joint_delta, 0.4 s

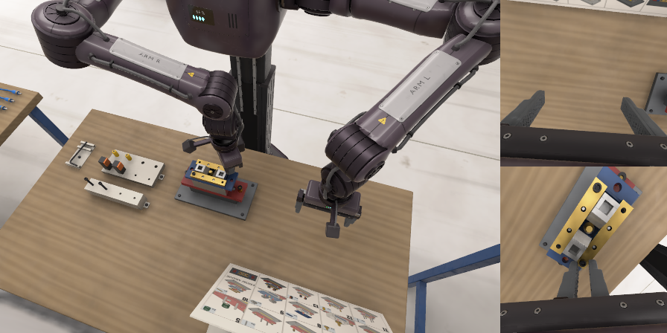R joints 93 -5 -109 95 -71 1 59, 353 88 149, 1 -1 -100, -76 -65 0, 14. L joints 112 69 -129 108 -70 2 -53, 423 362 172, 0 0 -100, 1 -100 0, 110. Torso joints 870. Base. Camera 709 287 857, -46 -18 -87, -31 95 -3

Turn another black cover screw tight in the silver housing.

R567484437529580547059500 L498499499499502499500500 T502 B500500500
